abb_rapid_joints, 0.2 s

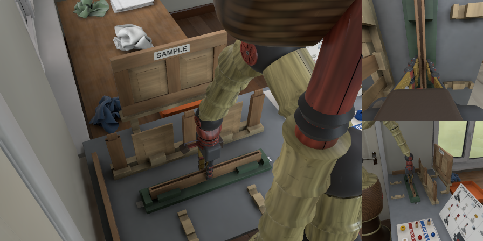R joints -11 12 39 105 1 23 96, 479 85 860, 1 0 -100, -100 -7 -1, 18. Torso joints 243. Camera -162 338 1841, 67 -18 -72, -29 -95 -4
MoveAbsJ [-10.6,12.0,39.0,105.4,0.6,22.7,96.3], vmax, fine, tool0;
g_MoveTo 18.4;
Set_torso [243.3];

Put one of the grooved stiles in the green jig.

MoveAbsJ [-10.5,12.6,39.2,105.1,0.6,22.3,96.3], vmax, fine, tool0;
g_MoveTo 0.1;
